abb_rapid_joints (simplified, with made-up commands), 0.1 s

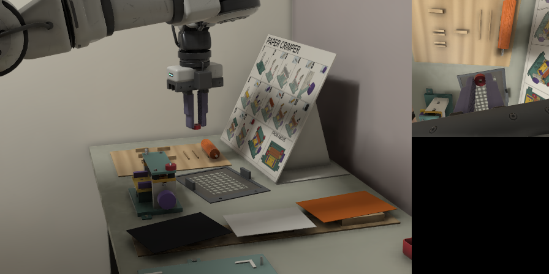R joints -11 97 -102 89 -82 78 -14, 564 457 829, -1 0 -100, 92 38 -1, 18. Torso joints 604. Base. Camera 429 -958 1191, 10 96 -27, 99 -12 -3
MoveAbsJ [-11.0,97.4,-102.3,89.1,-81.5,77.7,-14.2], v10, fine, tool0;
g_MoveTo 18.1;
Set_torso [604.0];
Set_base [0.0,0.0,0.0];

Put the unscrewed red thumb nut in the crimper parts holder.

MoveAbsJ [-13.5,93.6,-106.0,84.6,-84.0,74.1,-1.3], v300, fine, tool0;
g_MoveTo 11.1;
Set_base [0.1,0.0,0.0];
